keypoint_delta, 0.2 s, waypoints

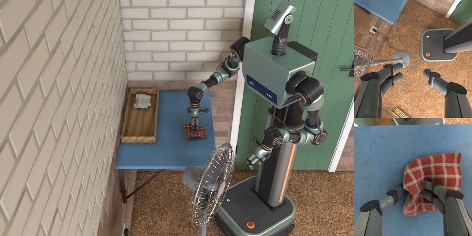R 97 1483 1764, 0 100 -7, 0 -7 -100, 37, tips 0 -28 146, 12 26 147, -12 26 147. L 388 1380 1340, -22 96 16, 88 12 46, 42, tips 0 30 146, 12 -29 146, -12 -29 147. Base. Camera 2322, 0 63 78, 100 1 0

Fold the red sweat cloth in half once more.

R500503498501499491501500510t500505500i500495500m500495500 L500500500503500502495499498t500500499i500500500m500500500 B500500500
